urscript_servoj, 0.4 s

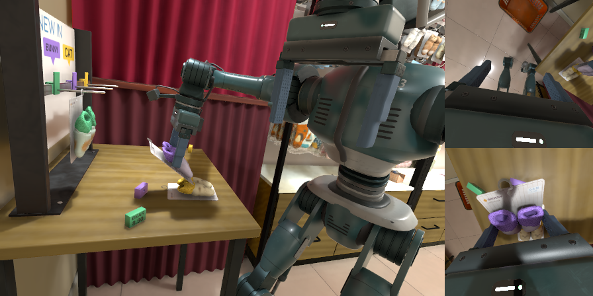R joints 96 64 -95 121 -97 87 76, 419 -269 114, 16 -5 -99, -33 -95 0, 86. L joints 115 28 -90 98 114 -98 72, 417 81 274, 0 0 -100, 0 -100 0, 110. Torso joints 334. Base. Camera 688 231 304, -62 -74 -26, -78 61 14
servoj([1.6758, 1.1118, -1.6585, 2.1041, -1.6916, 1.5100, 1.3284]) # right
rq_move(56) # right
servoj([2.0118, 0.4868, -1.5719, 1.7056, 1.9889, -1.7164, 1.2501]) # left
rq_move(0) # left
set_torso([0.334])
set_base([0.000, 0.000, 0.0000])

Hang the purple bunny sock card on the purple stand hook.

servoj([1.6558, 1.4330, -1.6609, 2.3168, -2.1867, 1.3606, 1.3032]) # right
rq_move(94) # right
servoj([2.0127, 0.4862, -1.5719, 1.7052, 1.9890, -1.7172, 1.2505]) # left
